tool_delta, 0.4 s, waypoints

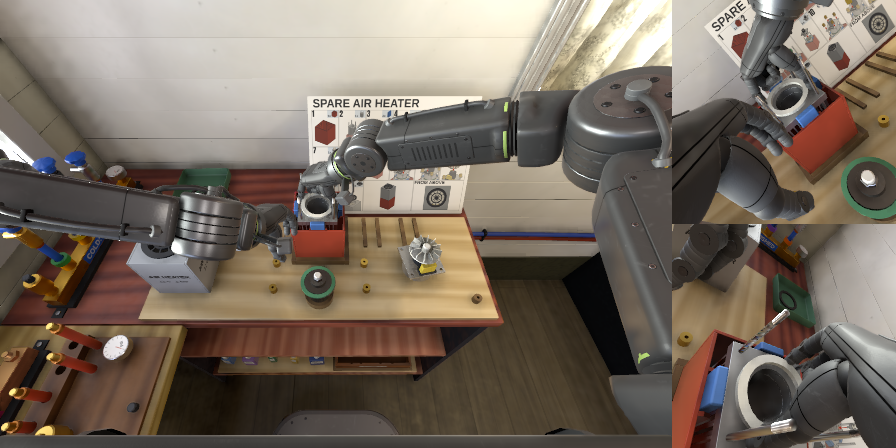R -39 469 414, 0 100 4, -90 -2 44, 47, tips 13 0 105, 13 80 106, 5 38 53, -8 36 47, -18 35 43. L -89 435 287, 16 99 -2, -15 0 -99, 44, tips 13 -11 105, 20 -68 105, 5 -68 105, -8 -34 56, -18 -33 50. Base. Head 0 53. Camera 1432, 0 80 60, 100 0 0

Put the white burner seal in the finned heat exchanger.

R500500500499500500507t500492499i500506499m500499503r500500502l500499502 L534509526500501501501t500501500i500499500m500500500r500500500l500500500 B501500500
